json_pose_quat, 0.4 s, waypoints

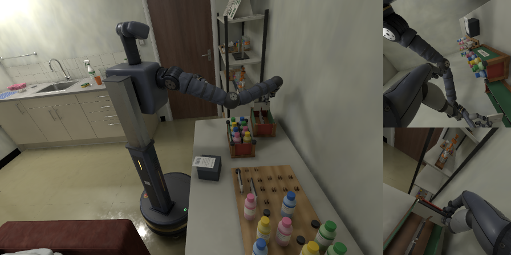R 477 -671 969, 7 6 -100, 97 24 8, 0, tips 15 39 123, 24 51 126, 6 52 124, -10 43 56, -22 42 51. L 387 -332 1074, -4 -96 -28, 98 1 -18, 96, tips 15 12 123, 21 -106 124, 4 -106 125, -13 -107 122, -28 -104 102. Base. Camera -756 -765 1572, 73 42 -54, 42 -90 -13
{"right": {"position": [0.477, -0.671, 0.969], "rotation": [0.008, 0.615, 0.787, 0.046], "gripper": 0.000, "thumb": [0.015, 0.039, 0.123], "index": [0.024, 0.051, 0.126], "middle": [0.006, 0.052, 0.124], "ring": [-0.010, 0.043, 0.056], "little": [-0.022, 0.042, 0.051]}, "left": {"position": [0.387, -0.332, 1.074], "rotation": [0.371, 0.521, 0.607, -0.470], "gripper": 0.096, "thumb": [0.015, 0.012, 0.123], "index": [0.021, -0.106, 0.124], "middle": [0.004, -0.106, 0.125], "ring": [-0.013, -0.107, 0.122], "little": [-0.028, -0.104, 0.102]}, "base": [0.000, 0.000, 0.000]}

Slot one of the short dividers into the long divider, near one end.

{"right": {"position": [0.476, -0.671, 0.957], "rotation": [0.010, 0.615, 0.787, 0.048], "thumb": [0.023, 0.084, 0.091], "index": [0.015, 0.023, 0.109], "middle": [0.004, 0.031, 0.109], "little": [-0.021, 0.042, 0.051]}}
